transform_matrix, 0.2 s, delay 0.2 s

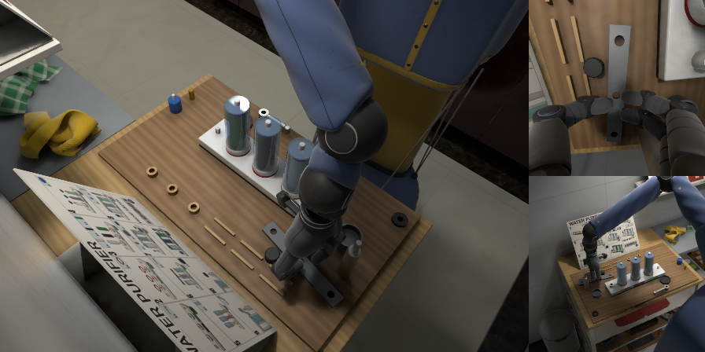R 757 127 35, 0 0 -100, -97 24 0, 13, tips 0 -20 158, 15 15 160, -15 16 159. Camera 1069 230 760, -48 -32 -82, -60 80 4
matrix: -0.243 -0.970 -0.003 0.757 -0.970 0.243 0.001 0.127 0.000 0.003 -1.000 0.035; gripper: 0.013; thumb: 0.000 -0.020 0.158; index: 0.015 0.015 0.160; middle: -0.015 0.016 0.159

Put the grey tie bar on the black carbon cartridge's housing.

gripper: 0.001; thumb: 0.000 -0.013 0.158; index: 0.015 0.008 0.160; middle: -0.015 0.009 0.160
